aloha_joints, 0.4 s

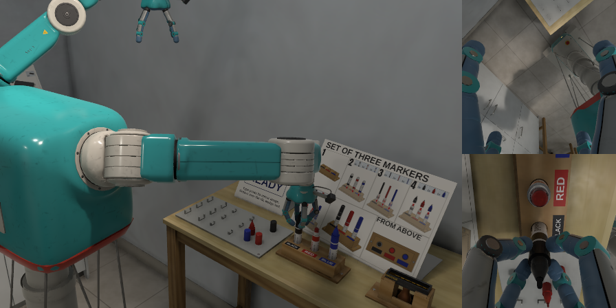R joints 68 67 -80 76 93 -72 -105, 515 -435 108, 0 -1 -100, -62 78 -1, 22, tips 0 -18 122, 18 0 122, 0 18 123, -17 0 122. L joints 139 13 -136 18 -12 116 -61, 476 51 578, 0 0 -100, 0 -100 0, 126, tips 0 73 123, 73 0 123, 0 -73 123, -73 0 123. Torso joints 493. Base. Camera -488 -851 751, 77 51 -38, 56 -83 3
[2.426, 0.222, -2.375, 0.306, -0.212, 2.032, -1.062, 1.00, 0.000, 0.073, 0.123, 0.073, 0.000, 0.123, 0.000, -0.073, 0.123, -0.073, 0.000, 0.123, 1.182, 1.169, -1.390, 1.334, 1.623, -1.263, -1.840, 0.18, 0.000, -0.018, 0.122, 0.018, 0.000, 0.122, 0.000, 0.018, 0.123, -0.017, 0.000, 0.122, 0.493, 0.000, 0.000, 0.000]

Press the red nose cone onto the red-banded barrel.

[2.425, 0.222, -2.376, 0.305, -0.212, 2.032, -1.063, 1.00, 0.000, 0.073, 0.123, 0.073, 0.000, 0.123, 0.000, -0.073, 0.123, -0.073, 0.000, 0.123, 1.252, 1.197, -1.358, 1.403, 1.639, -1.354, -1.784, 0.25, 0.000, -0.022, 0.123, 0.023, 0.000, 0.123, 0.000, 0.022, 0.123, -0.023, 0.000, 0.123, 0.493, 0.000, 0.000, 0.000]
